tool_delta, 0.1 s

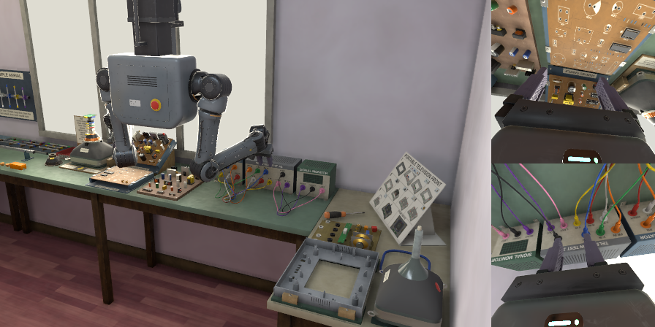R 102 706 2059, 20 87 45, -92 0 40, 40. L -635 703 2249, 16 92 35, -92 0 40, 94. Base. Camera 887, 0 33 95, 100 0 0

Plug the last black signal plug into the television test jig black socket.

R517532465500493500500 L500500500
